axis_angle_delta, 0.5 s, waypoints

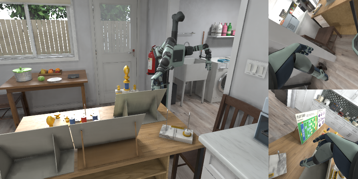R 557 -619 1100, 36 -5 -93, -14 -99 0, 49, tips 12 -3 105, 13 81 105, 5 36 62, -8 33 55. L 215 400 1049, 1 1 -100, -77 64 0, 81, tips 13 10 103, 18 -89 104, 3 -90 105, -11 -90 102. Base. Camera 1439 -1368 1507, -79 50 -34, 53 85 1

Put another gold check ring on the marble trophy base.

right position: 0.0 0.0 0.0; gripper: 4.8; thumb: 0.0 0.0 0.0; index: 0.0 0.0 0.0; middle: 0.0 0.0 0.0; ring: 0.0 0.0 -0.1
left position: 0.0 0.0 0.0; rotation: -0.53 0.84 0.07 0.1
base: -8.9 -1.7 1.3
